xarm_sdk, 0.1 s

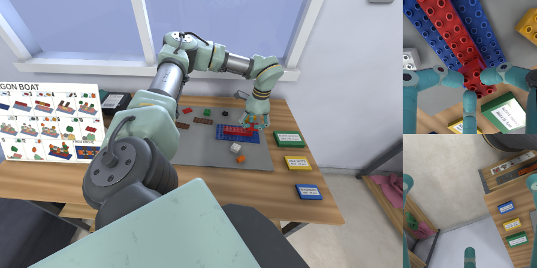R 425 -153 314, 0 0 -100, 0 100 0, 142, tips 0 -82 147, 71 41 147, -71 41 147. L 502 393 71, 0 0 -100, 63 78 0, 23, tips 0 22 133, 14 -9 131, -16 -9 133. Base. Head 59 46. Camera 67 71 542, 35 60 -72, 86 -51 0
right.set_servo_cartesian([425.4, -153.1, 314.0, -180.0, -0.1, -180.0])
right.set_gripper_position(850)
right.move_thumb(0.0, -81.8, 146.7)
right.move_index(70.7, 40.8, 146.7)
right.move_middle(-70.7, 40.8, 146.7)
left.set_servo_cartesian([501.5, 392.9, 70.5, 179.9, 0.0, 141.0])
left.set_gripper_position(135)
left.move_thumb(0.0, 22.4, 132.6)
left.move_index(14.4, -8.6, 131.5)
left.move_middle(-16.1, -9.5, 132.7)
base.move(0.0, 0.0, 0.0)
head.move(59.3, 46.0)

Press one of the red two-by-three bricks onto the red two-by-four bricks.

right.set_servo_cartesian([425.4, -153.2, 314.0, -180.0, -0.2, -180.0])
left.set_servo_cartesian([502.2, 395.8, 67.9, 179.7, -0.1, 141.3])
left.set_gripper_position(46)
left.move_thumb(0.0, 18.5, 130.5)
left.move_index(11.3, -6.6, 129.5)
left.move_middle(-11.8, -6.9, 130.1)
